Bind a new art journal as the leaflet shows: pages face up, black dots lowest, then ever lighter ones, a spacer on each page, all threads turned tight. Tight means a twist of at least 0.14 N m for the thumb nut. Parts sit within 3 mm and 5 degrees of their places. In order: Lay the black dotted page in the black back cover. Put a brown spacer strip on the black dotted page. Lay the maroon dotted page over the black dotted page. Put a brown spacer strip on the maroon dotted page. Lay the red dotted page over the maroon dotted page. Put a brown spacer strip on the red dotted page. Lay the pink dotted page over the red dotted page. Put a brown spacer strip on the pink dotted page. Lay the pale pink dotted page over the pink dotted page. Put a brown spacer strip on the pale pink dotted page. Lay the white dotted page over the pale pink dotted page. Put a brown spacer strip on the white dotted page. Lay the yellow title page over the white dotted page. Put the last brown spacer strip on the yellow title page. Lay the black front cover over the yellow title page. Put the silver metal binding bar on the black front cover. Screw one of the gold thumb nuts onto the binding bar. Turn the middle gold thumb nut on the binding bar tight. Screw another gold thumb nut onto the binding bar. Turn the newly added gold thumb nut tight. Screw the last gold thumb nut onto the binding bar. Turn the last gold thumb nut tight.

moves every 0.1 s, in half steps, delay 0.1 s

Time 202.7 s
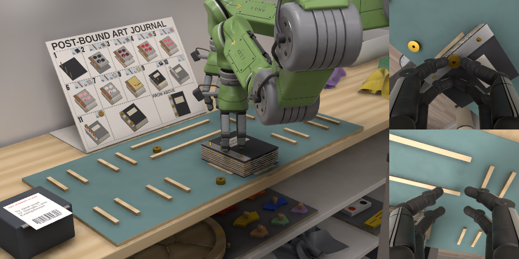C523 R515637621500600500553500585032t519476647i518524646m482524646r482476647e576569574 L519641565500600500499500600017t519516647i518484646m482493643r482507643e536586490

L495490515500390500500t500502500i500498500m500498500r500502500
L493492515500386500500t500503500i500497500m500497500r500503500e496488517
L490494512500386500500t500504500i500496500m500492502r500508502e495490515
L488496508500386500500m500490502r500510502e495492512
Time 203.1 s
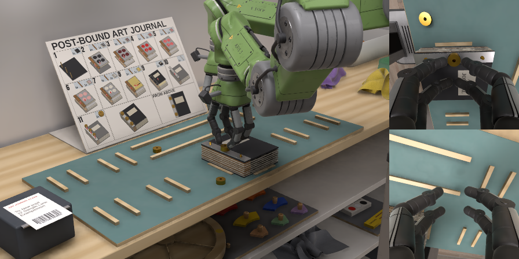C523 R515637621500600500553500585032t519476647i518524646m482524646r482476647e576569574 L517639568500600500430500571022t519519647i518481646m482490643r482509643e536583493

Re499504502 L486498507502384501500m500491503r500510503
L485500503500384500500t500501500m500493502r500507502
L483498498500384500500
L484498494500386500500r500502501
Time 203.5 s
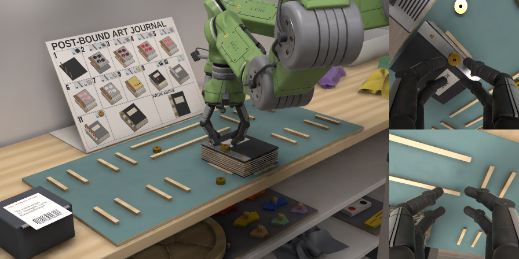C523 R515637621500600500553500585032t519476647i518524646m482524646r482476647e576570574 L514639569500600500400500496026t519521647i518479646m482480646r482520646e535581495

L487500491502386501500
L486500488500386500500
L488498487500386500500
L492498485500386500500
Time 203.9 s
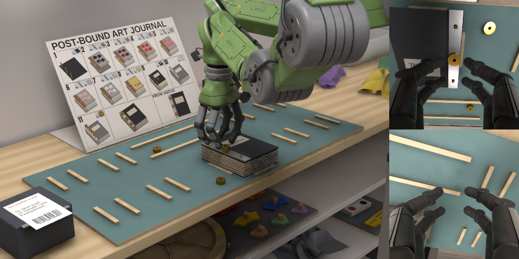C523 R515637621500600500553500585032t519476647i518524646m482524646r482476647e576570574 L511639568500600500435500424027t519522647i518479646m482479646r482521647e534578494

L496500483500386500500
L498500480500384500500
L501498480500384500500
L506498481500386500500
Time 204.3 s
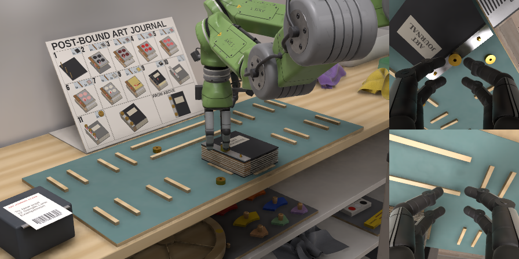C523 R515637621500600500553500585032t518476647i518524646m482524646r482476647e576570574 L510639564500600500511500401027t519522647i518479646m482479646r482521647e535575492

L510498482500386500500
L513500485500386500500
L515506489500386500500e505492488
L515510492500392500500e504498493
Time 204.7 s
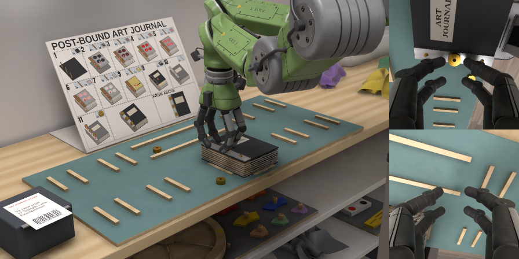C523 R515637621500600500553500585032t518476647i518524646m482524646r482476647e576570574 L512639561500600500580500440027t519522647i518479646m482479646r482521647e536571488

L511508493500430500500
L505502497500472500500
hold
hold
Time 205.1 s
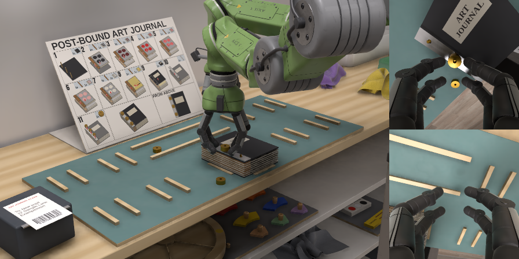C523 R515637621500600500553500585032t519476647i518524646m482524646r482476647e576569574 L513640560500600500598500478027t519522647i518479646m482479646r482521647e537571487

Lt500497500i500502500m500502500r500497500
L500500500t500495500i500504500m500504500r500495500
L500502500r500495500
L500504500500508500500t500495500i500504500m500504500r500495500
L494502500500546500500t499500500i500504501m500504501
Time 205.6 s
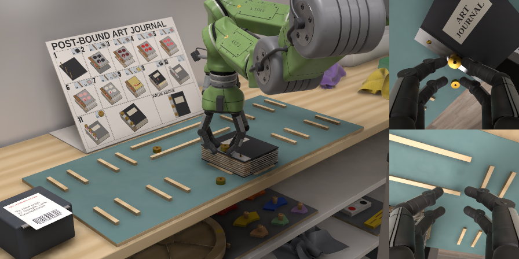C523 R515637621500600500553500585032t519476647i518524646m482524646r482476647e576569574 L513641560500600500597500477020t519518647i518482646m482482646r482517647e536571487

L489500504500588500500t500498499i500502499m500502499r500497498
L486500507502610501500t500494498i500508497m500506498r500493497
L488500511502614501500t500490496i500512495m500510495r500488495
L491498513500614500500t500490496
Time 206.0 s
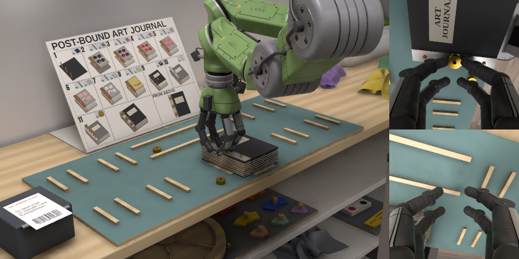C523 R515637621500600500553500585032t518476647i518524646m482524646r482476647e576569574 L511641562500600500566500425017t519517647i518484646m482487645r482511645e536573489

L494498516500616500500t500490496i500512496m500507497r500492497
L498498517500616500500
L501498517502614501500
L505498515502614501500m500504499r500497499
